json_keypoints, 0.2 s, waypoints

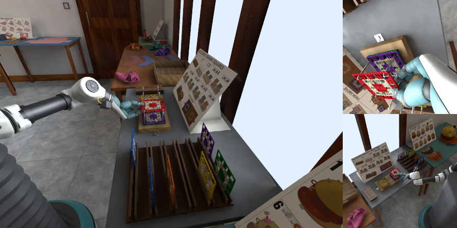R 502 -373 86, 86 -51 -8, -8 2 -100, 1, tips 15 38 124, 23 55 125, 6 54 125, -10 42 56, -22 41 51. Base. Camera -1 -700 445, 78 29 -56, 37 -93 3
{"arm": {"points": [399.7, -311.5, 95.4, 503.3, -373.0, 96.7, 501.6, -372.6, 75.5], "thumb": [15.0, 38.1, 123.9], "index": [23.2, 54.6, 125.2], "middle": [6.0, 54.2, 124.8], "ring": [-10.0, 42.0, 56.3], "little": [-21.6, 41.4, 51.3]}, "base": [0.0, 0.0, 0.000]}

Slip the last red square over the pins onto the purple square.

{"arm": {"points": [400.1, -312.7, 95.8, 503.6, -374.1, 90.9, 501.4, -373.0, 71.0], "thumb": [16.2, 51.7, 118.9], "index": [22.7, 48.6, 122.8], "middle": [5.9, 48.5, 122.0], "ring": [-9.6, 40.8, 57.4], "little": [-20.8, 40.1, 52.5]}, "base": [-0.8, -0.4, 0.001]}
